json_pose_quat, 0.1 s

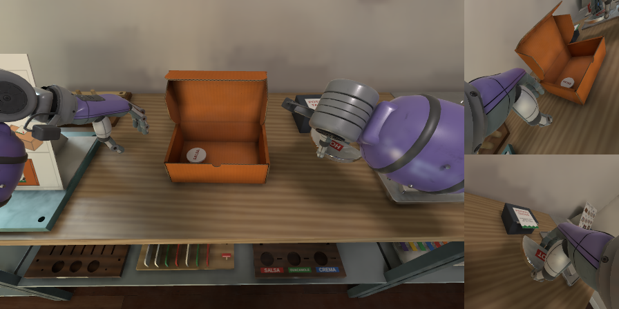R 520 -229 948, 14 -8 -99, 71 -69 16, 52, tips 15 13 124, 21 81 125, 4 81 125, -12 80 122. L 519 230 968, 12 -8 -99, -81 58 -14, 52, tips 15 -13 124, 21 -80 125, 4 -80 125, -13 -81 122. Base. Head 0 48. Camera 169 0 1300, 67 0 -74, 0 -100 0
{"right": {"position": [0.520, -0.229, 0.948], "rotation": [0.066, 0.917, 0.391, 0.047], "gripper": 0.052, "thumb": [0.015, 0.013, 0.124], "index": [0.021, 0.081, 0.125], "middle": [0.004, 0.081, 0.125], "ring": [-0.012, 0.080, 0.122]}, "left": {"position": [0.519, 0.230, 0.968], "rotation": [0.034, -0.456, 0.887, -0.064], "gripper": 0.052, "thumb": [0.015, -0.013, 0.124], "index": [0.021, -0.080, 0.125], "middle": [0.004, -0.080, 0.125], "ring": [-0.013, -0.081, 0.122]}, "base": [0.000, 0.000, 0.000], "head": [0.001, 0.837]}

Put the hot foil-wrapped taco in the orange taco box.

{"right": {"position": [0.499, -0.164, 0.955], "rotation": [0.076, 0.874, 0.477, 0.056], "gripper": 0.038, "thumb": [0.015, 0.021, 0.123], "index": [0.021, 0.076, 0.124], "middle": [0.004, 0.078, 0.125], "ring": [-0.012, 0.079, 0.122]}}
